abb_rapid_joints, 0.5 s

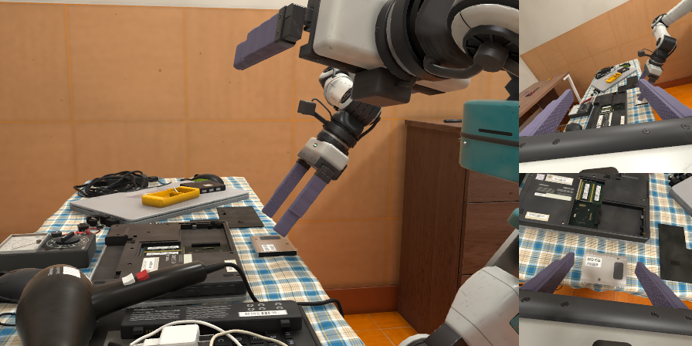R joints 62 53 -94 133 -158 80 89, 439 -187 58, 61 0 -80, 0 -100 0, 118. L joints 22 40 2 101 117 -77 112, 478 174 310, 22 -97 -12, -95 -19 -23, 128. Torso joints 202. Camera 607 681 293, -15 -97 -17, -99 16 0
T_ROB_R: MoveAbsJ [61.9,53.3,-93.8,133.3,-158.2,80.0,88.6], vmax, fine, tool0;
T_ROB_R: g_MoveTo 118.3;
T_ROB_L: MoveAbsJ [22.3,40.1,1.8,101.4,116.5,-77.1,112.1], vmax, fine, tool0;
T_ROB_L: g_MoveTo 128.0;
Set_torso [202.4];

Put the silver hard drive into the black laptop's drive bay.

T_ROB_R: MoveAbsJ [58.3,52.2,-95.2,128.0,-162.5,75.6,88.9], vmax, fine, tool0;
T_ROB_R: g_MoveTo 114.3;
